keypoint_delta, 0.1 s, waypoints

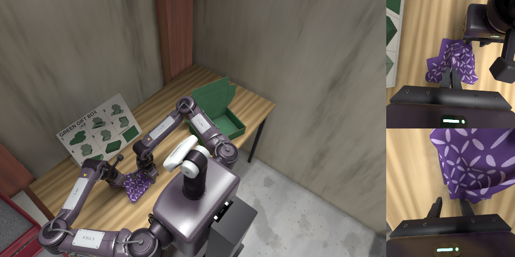R -218 1246 667, 1 100 0, -78 0 62, 42. L -343 1172 633, 21 92 33, 78 4 -62, 3. Base. Camera 2073, 1 77 64, 100 -1 0

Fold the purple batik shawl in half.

R500515500500500500500500500 L500500500497499502504500497 B500500500
